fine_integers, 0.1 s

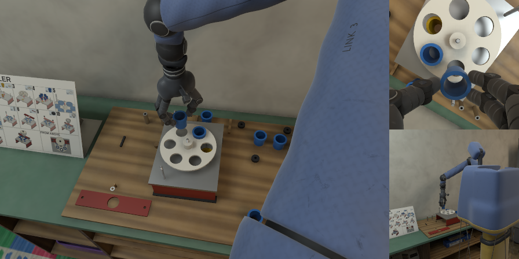R 723 -118 227, 0 0 -100, -40 92 0, 38, tips 0 -30 176, 15 30 178, -15 30 178. Camera 141 -215 907, 61 6 -79, 4 -100 -4
72321,-11754,22718,-6378,30730,-3,3770,0,-3048,17627,1517,2989,17825,-1517,2955,17788

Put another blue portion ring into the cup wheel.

71943,-11833,21032,-8566,30239,39,2240,0,-1936,17319,1517,1941,17525,-1517,2111,17587
